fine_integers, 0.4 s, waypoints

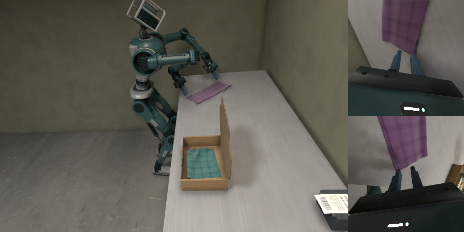R 284 -88 42, 44 -47 -77, 53 -56 64, 25. L 545 162 39, 44 -46 -77, -51 58 -64, 25. Base. Camera 388 -1544 828, -12 82 -56, 99 7 -11
28356,-8825,4162,22976,9163,3307,2484,54519,16234,3925,-9835,25500,-9077,2489,0,0,0

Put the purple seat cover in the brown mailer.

27270,-7773,5446,22995,9092,3275,2484,53382,17257,5203,-9902,25467,-9066,2489,-7,10,1
